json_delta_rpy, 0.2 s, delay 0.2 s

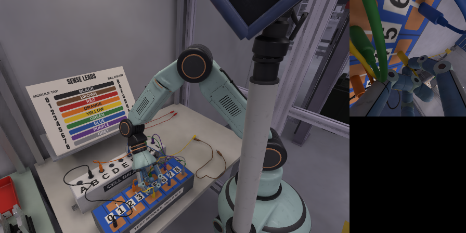R 206 316 123, -68 15 -72, -72 8 69, 16, tips 0 28 99, 8 5 143, -10 4 142. Base. Camera -166 573 742, 61 -58 -54, -68 -73 3

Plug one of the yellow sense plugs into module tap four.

{"arm": {"position": {"x": -0.2, "y": -0.1, "z": 0.4}, "grip": 0.08, "thumb": {"thumb_x": 0.0, "thumb_y": 0.2, "thumb_z": 3.0}, "index": {"index_x": 17.8, "index_y": 6.6, "index_z": 8.6}, "middle": {"middle_x": -18.9, "middle_y": 6.0, "middle_z": 8.7}}}
